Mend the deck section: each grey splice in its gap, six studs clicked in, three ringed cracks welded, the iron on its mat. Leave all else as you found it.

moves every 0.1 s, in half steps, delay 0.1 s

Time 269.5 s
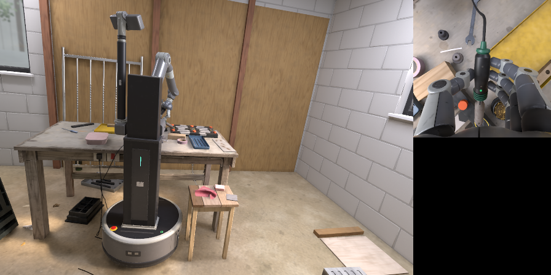C516 R405611750472586458417500555026t500474675i530523678m500523677r470523677e411486706

hold
R498498499
R498498499
hold
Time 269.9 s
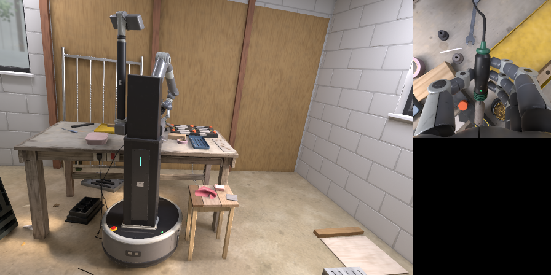C516 R404611749472586458417500555026t500474675i530523678m500523677r470523677e411486705

R499500497
hold
R498500499
R498500499
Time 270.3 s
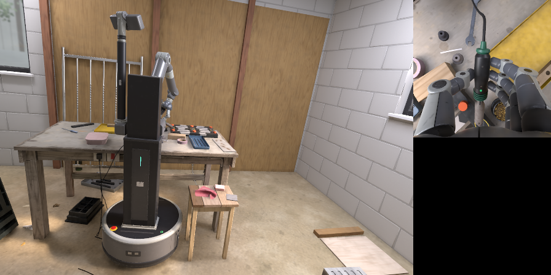C516 R404611749472586458417500555026t500474675i530523678m500523677r470523677e411486705

hold
R499500497
hold
R498498499
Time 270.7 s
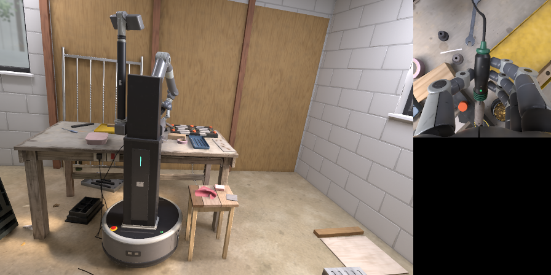C516 R404611749472586458417500555026t500474675i530523678m500523677r470523677e411485705

R498498499
hold
R499500497
hold
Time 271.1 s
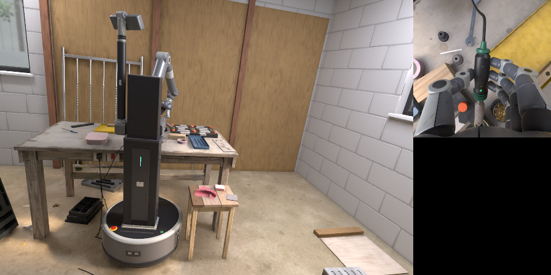C516 R404611748472586458417500555026t500474675i530523678m500523677r470523677e411485705

R498500499
R498500499
hold
R499500497
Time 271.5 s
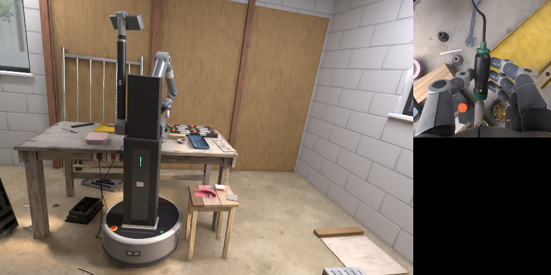C516 R404611748472586458417500555026t500474675i530523678m500523677r470522677e411485705

hold
R498500499
R498500499
hold
